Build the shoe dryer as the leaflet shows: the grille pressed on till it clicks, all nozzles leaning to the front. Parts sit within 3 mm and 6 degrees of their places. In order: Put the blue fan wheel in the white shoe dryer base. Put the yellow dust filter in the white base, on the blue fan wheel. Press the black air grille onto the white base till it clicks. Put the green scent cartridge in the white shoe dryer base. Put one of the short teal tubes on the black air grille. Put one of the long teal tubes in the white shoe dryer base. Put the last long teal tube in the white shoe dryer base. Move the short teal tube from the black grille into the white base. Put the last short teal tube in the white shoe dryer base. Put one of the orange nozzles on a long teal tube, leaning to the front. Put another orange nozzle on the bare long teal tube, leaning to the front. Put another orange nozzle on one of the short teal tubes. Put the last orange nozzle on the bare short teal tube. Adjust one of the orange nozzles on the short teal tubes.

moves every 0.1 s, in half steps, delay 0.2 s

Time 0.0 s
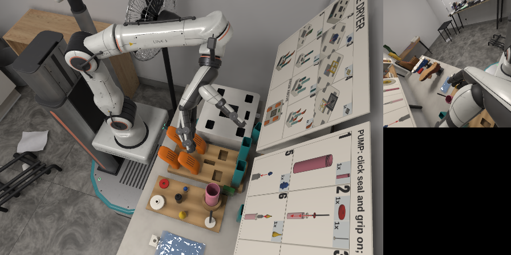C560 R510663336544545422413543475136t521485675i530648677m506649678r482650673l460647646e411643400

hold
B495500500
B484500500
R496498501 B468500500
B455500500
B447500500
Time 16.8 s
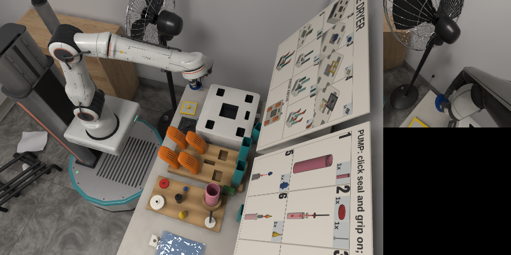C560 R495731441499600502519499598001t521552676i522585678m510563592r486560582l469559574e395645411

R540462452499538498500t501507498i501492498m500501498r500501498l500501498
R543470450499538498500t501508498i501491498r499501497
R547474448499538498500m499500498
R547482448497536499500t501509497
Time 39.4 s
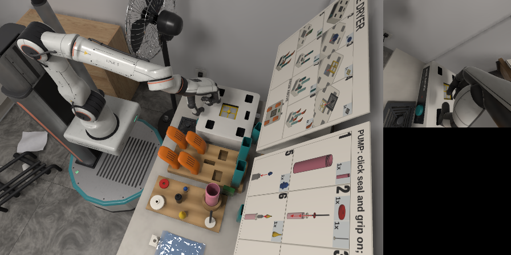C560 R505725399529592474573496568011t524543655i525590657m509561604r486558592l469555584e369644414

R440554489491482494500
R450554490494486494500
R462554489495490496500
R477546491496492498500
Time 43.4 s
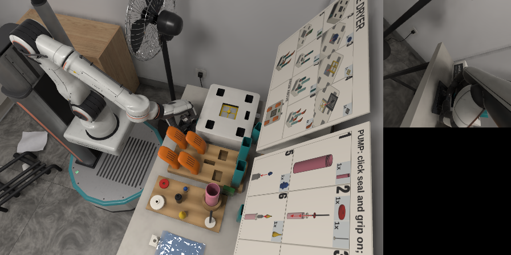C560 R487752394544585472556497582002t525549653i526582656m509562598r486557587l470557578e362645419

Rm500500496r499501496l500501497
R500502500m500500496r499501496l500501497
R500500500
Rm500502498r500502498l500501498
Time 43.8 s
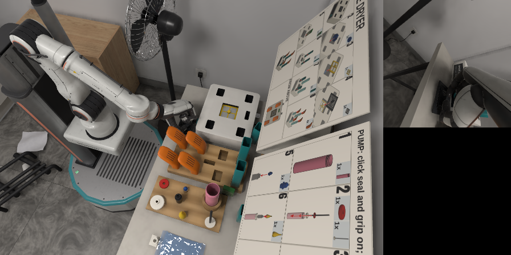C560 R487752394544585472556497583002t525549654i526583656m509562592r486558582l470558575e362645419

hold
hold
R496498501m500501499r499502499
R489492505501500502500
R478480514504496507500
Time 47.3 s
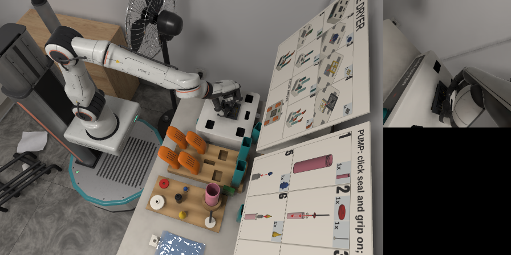C560 R533732403543586471556499583003t525549654i526583656m509564589r485561579l469559572e394645409

R499508498
hold
hold
hold
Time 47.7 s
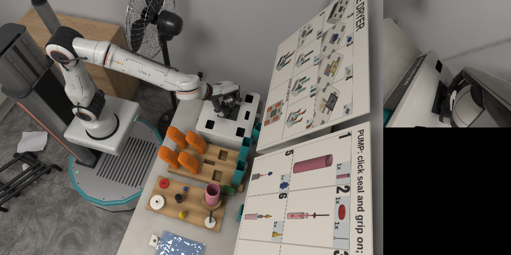C560 R533734403543585471556499583003t525549654i526582656m509564589r485561579l469559572e394645409

hold
R500500500
R500498500
R500496500
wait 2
R499496498t500503499i500497499
R499494498t500501500i500499500
R500494500t500499500i500501500
R500492500t500498500i500502500
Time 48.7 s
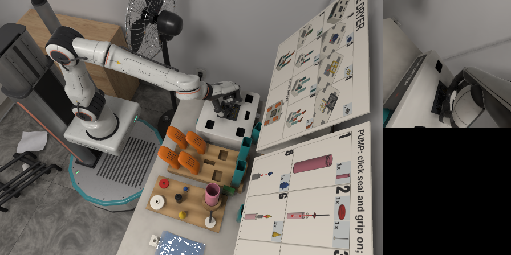C560 R533734403543586472556499583003t525549654i526582656m509564589r485561579l469559572e394645409

R499486498t500498499i500502499
R497480499t500498499i500503499
R497474499t500495500i499506500m500498506r500498505l501498504
R497470499i499506501m500497510l500498504
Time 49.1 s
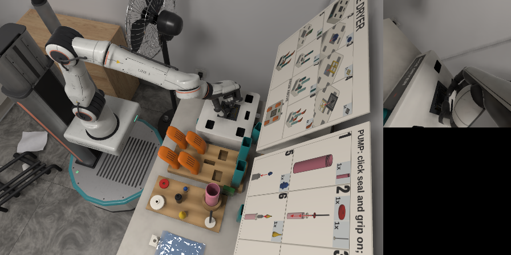C560 R533733403543585471556499583006t525547654i526584656m509564589r485561579l469559572e394645409

R497472499m500497511r500498510l501497508
R497480499m500500509r500498507l500499505
R500488500m500501506r500500505l501500504
R500492500m500500503r500500503l501500502
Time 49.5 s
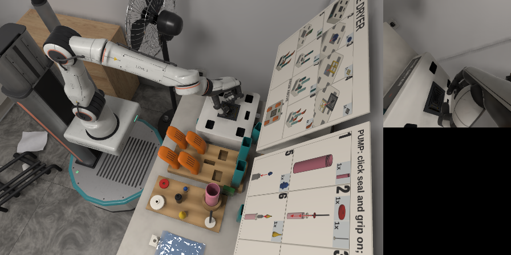C560 R533727403543586471556499583013t525542654i525591656m509561599r486558586l469557577e392644409

Rm500500502r500500503l501500502
R497498499l500500502
Rr500499502l500500502
hold
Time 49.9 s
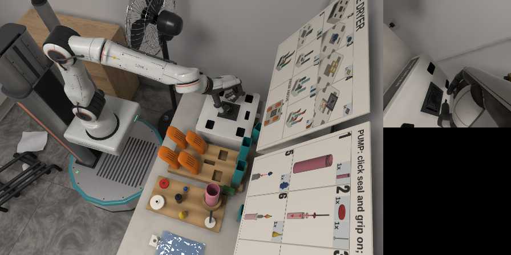C560 R533726403543586471556499583014t525541654i525591657m509561605r486558592l470556582e392644409

Rl501499501
Rt500496506i499506508
Rt499481518i496524519
Rt498461522i496543519
Rt500454514i499542510
Rt498465502
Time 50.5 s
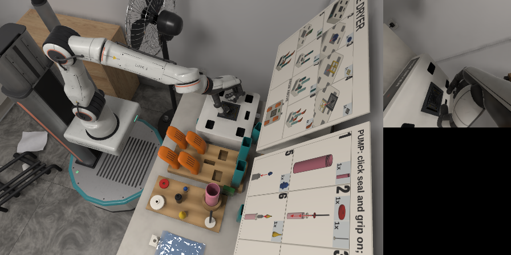C560 R533726403543586471556499583019t525538658i524596663m509562605r486557594l470555584e392644409

Rt498483498i501512498
Rt498493498
hold
hold
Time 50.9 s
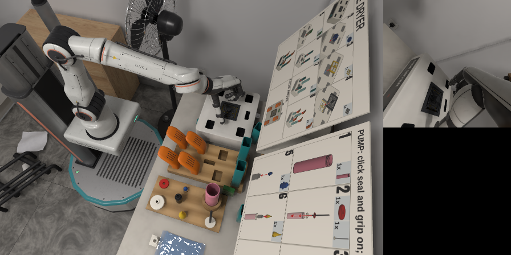C560 R533726403543586471556499583095t523487676i521645677m509562605r486557594l470555584e392644409

hold
R497498485500502500500t500507502i500492502
R496498469501506502500t500513502i500487502
R489500443504512502500t500516501i500484501
R477500422507520500500i500489500
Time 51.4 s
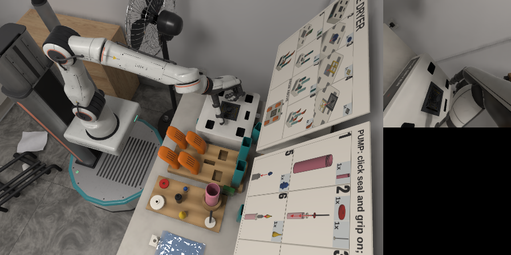C560 R533726402543586471557499582097t522486676i521646677m509562605r486557594l470555584e392644409

R468496411511526498500t500509499i500490499
R461488408513530498500t500511500i500489500
R457484413514532500500t500513500i500488500
R457480416514532500500t500512500i500487500
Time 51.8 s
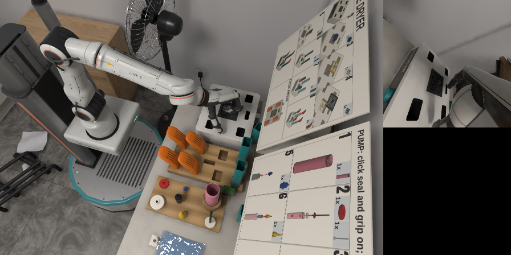C560 R529726386539587470568495573070t522503677i521627678m509562605r486557594l470555584e390644408

R458478418514534500500t500510500i500488500
R457476420516534502500t500510500i500495500
R457472420516532502500t500508500i500496500
R461470423514532503500t500501500i500496500r500501499
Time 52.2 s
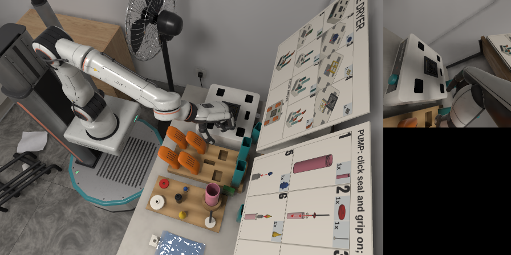C560 R520722368532591473583486554047t522518677i521611678m509562605r486557594l470555584e385643408

R463470426514532503500t500499500i500498500r500501500
R466470427517532503500t500501500i500499500
R469468424515532505500t500507499i501495499m500500499r500500499l500500499
R476468424515534505500t500503500i500501500m500500501r500499500l500500501
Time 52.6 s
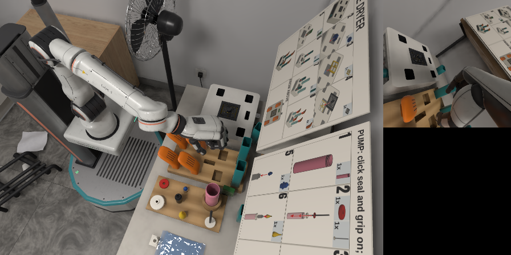C560 R511716351525594478594482530039t522523677i522606678m509562605r486557594l470555584e382643408

R484468424516534506500t499501500i499502500l500500501
R494472425516532506500r500500501
R515478428516530506500
R535488434517530508500
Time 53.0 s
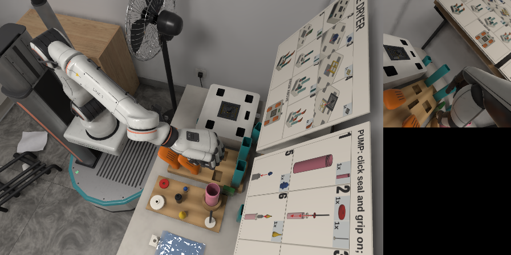C560 R506710335518597485598482504036t522527676i522606678m509562606r486557594l470555585e385644405

R558508450517526511500
R569526466516524513500
R567538482513518513500
R558542490509514511500
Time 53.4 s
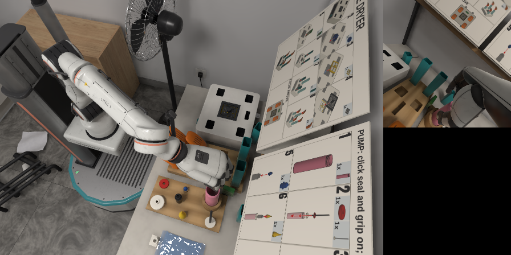C560 R513708322510599496598490481036t521527677i521607678m509562606r486557594l469555585e397647394

R541540497506508506500
R526534500502504503500
R511522502500502500500
R505512504
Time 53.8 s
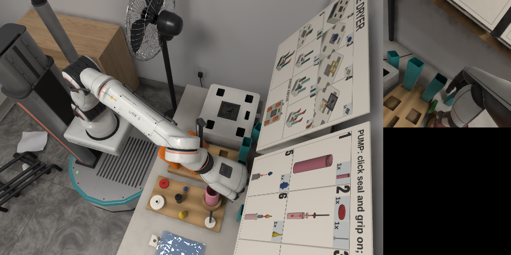C560 R525717319500600505595501470036t521527677i521607678m509562606r486557594l469555585e410654385

R501502502500500500500
R498498501500500500500
hold
R498498501
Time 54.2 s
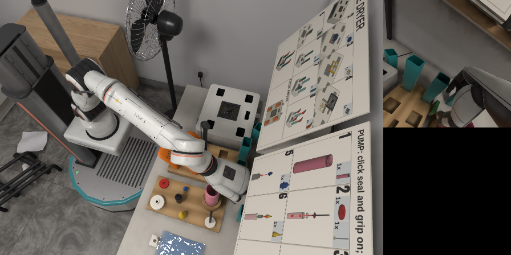C560 R526720319500600506595502469036t521527677i521607678m509562606r486557594l469555585e412655384

hold
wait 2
R498498504
hold
R498498501
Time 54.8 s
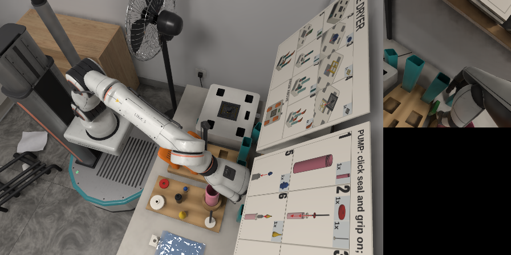C560 R526720319500600506595502469036t521527677i521607678m509562606r486557594l469555585e412655384

hold
hold
R498508501
R498522501
R499534503
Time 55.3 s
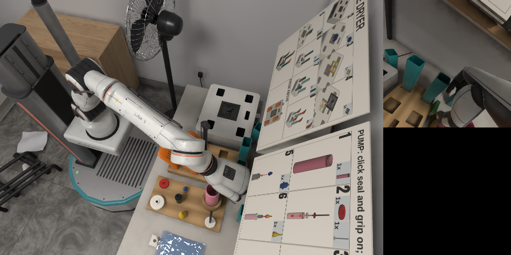C560 R526721320500600506595502469036t521527677i521607678m509562606r486557594l469555585e412655384

R499540503499502498500
R498544501
R498542501
R498538501
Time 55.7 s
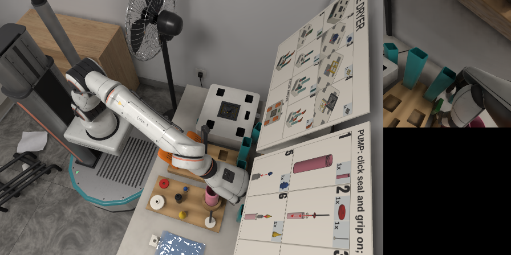C560 R526729320500600505595502469036t521527677i521607678m509562606r486557594l469555585e412655384

R498530501
R498520501
R498514501
R498506501
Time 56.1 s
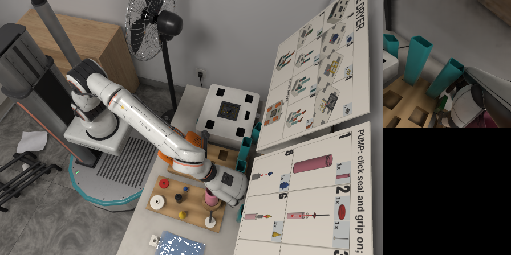C560 R526737320500600505595501469036t521527677i521607678m509562606r486557594l469555585e413655384

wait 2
Rt500503500i500498500
Rt500505500i500495500
Rt500505500
Rt500504500i500496500
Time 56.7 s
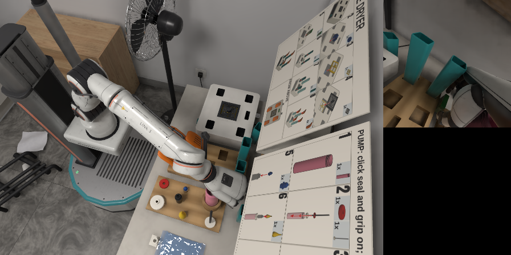C560 R526738320500600505595501468035t521527677i521607678m509562606r486557594l469555585e413655384

Rt500504500i500496500
Rt500504500i500496500
Rt500504500i500496500
Rt500504500i500496500
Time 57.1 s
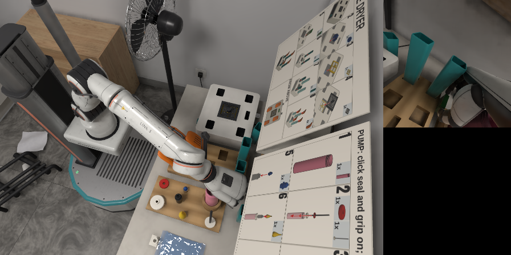C560 R526738320500600505595501468027t521533677i521601678m509562606r486557594l469555585e413655384

R498496501t500499500i500499500
R498482501t501508498i501492498m500500498r500500498l501500498
R498464501t502518496i502483496m500499495r500500496l501501496
R498442501t502525493i503477493r500500496
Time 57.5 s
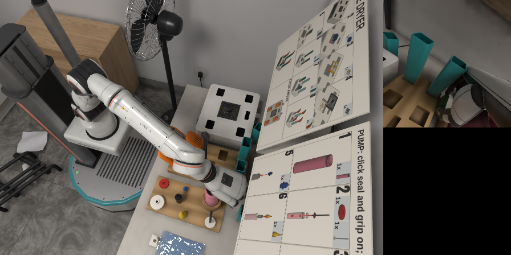C560 R526738320500600505595501468024t521535677i521599678m509562606r486557594l470555585e413655384

R497428499i503477494m500500495r500500496l501501496
R493418500499498498500i503476494m500500495r500500496l501501496
R485414503498496497500m500500495r500500496
R470408505498488497500m500500496r500501496l500501497
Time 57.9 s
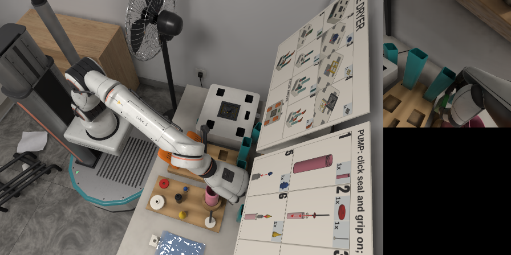C560 R526725320501600505595501469020t521538676i522597678m509561599r486557589l470557580e411654385

R455408508499480496500m500500496r500501496l500501497
R445414515501472497500m500500496r500501496l500501497
R444424525502466499500m500501496r500501496l500501497
R454444540503464501500
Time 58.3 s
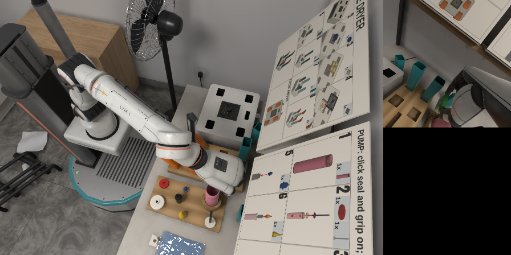C560 R519706321504600503598497479020t521538676i521597678m510561594r486558584l470558576e406652387

R465464552504462502500m500502498r499502498l500501498
R481486558503462505500
R494502559504462507500
R504514557506462506500m500501499r500502499
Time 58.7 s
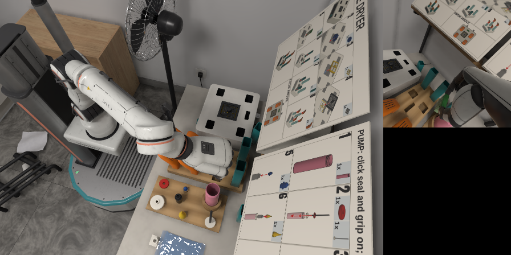C560 R510695330503600504600497506021t521538676i521597678m510563590r486559580l469559573e402650389

R509520554506464506500
R513524552506462506500
R517526551505462504500
R518526548504464502500
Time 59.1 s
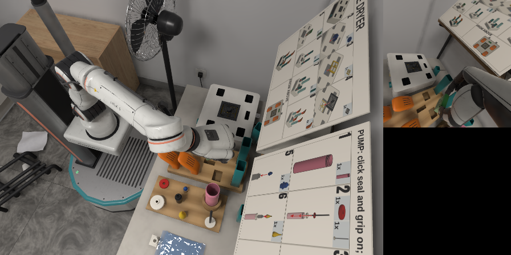C560 R511698342497600506595500533021t521538676i521597678m509564589r486561579l469560572e405651388

R518524548504464502500
R518526548504462502500
R518526546503462501500
R518526546502462499500
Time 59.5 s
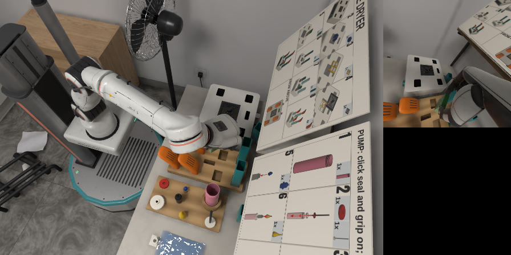C560 R514702351494600506584501554021t521538676i521597678m509564589r486561579l469560572e411654385

R516524547500464500500
R518524548500464500500
R516524549502462499500
R515522548501464497500
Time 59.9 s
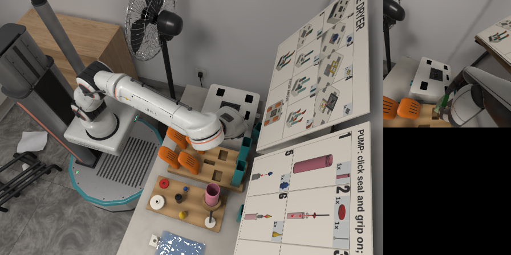C560 R518708360493600504566501576021t521538676i521597678m509564589r486561579l469560572e419658384

R513518549499464498500
R509514554499468498500
R506512556502470499500
R498508552502476499500
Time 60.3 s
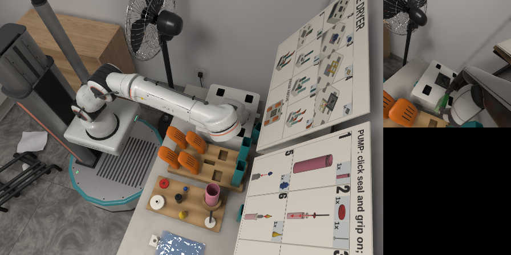C560 R521713372494600501539502592021t521538676i521597678m509564589r486561579l469560572e426662385

R496508541501484502500
R494510528501490502500
R497512517
R497510507
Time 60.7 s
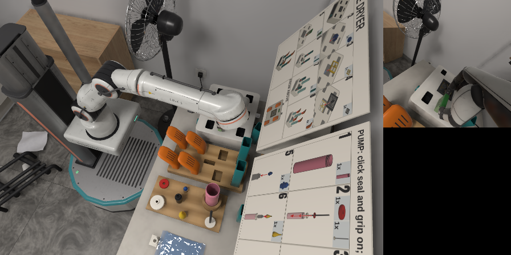C560 R521715382494600500524502597021t521538676i521597678m509564589r486561579l469560572e428663389

R497506502
hold
hold
hold
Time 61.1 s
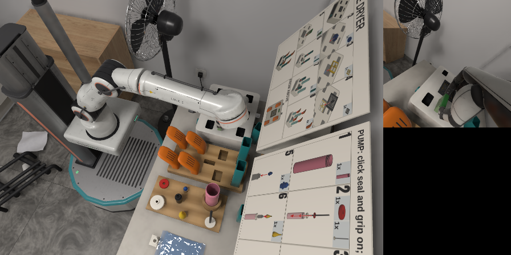C560 R521717384494600500523501597021t521538676i521597678m509564589r486561579l469560572e428663390

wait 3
R497498499
hold
hold
R499500498
R499502496503502501500
R499506496504504499500
R499508498
